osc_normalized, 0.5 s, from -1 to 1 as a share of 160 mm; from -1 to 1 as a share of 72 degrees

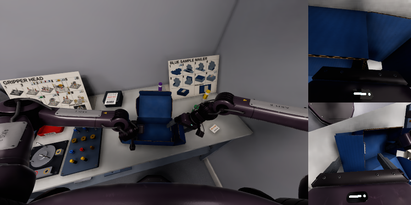R 410 -133 76, 2 53 -85, 3 85 53, 110. L 451 107 20, 56 -3 -83, 5 100 0, 2. Base. Head 0 49. Camera 131 -2 626, 66 0 -75, 0 -100 0

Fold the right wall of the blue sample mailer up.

[0.002, 0.082, 0.074, 0.235, -0.006, -0.001, -1.00, 0.000, -0.002, 0.000, 0.000, 0.000, 0.000, 1.00, 0.000, 0.000, 0.000, 0.000, 0.000]
